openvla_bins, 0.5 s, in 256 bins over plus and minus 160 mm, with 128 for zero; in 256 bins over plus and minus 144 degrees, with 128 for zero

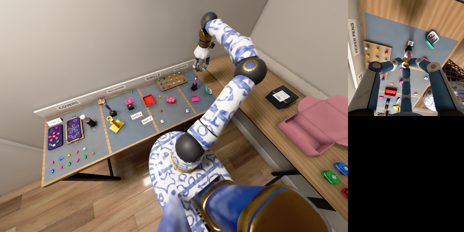R 159 -305 751, -1 50 87, 20 85 -48, 16, tips 0 -18 147, 14 8 146, -11 7 145. Base. Camera 1511, 0 -50 -87

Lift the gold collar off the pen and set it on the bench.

139 124 204 128 136 142 1 128 130 128 126 126 127 129 127 128 128 128 128
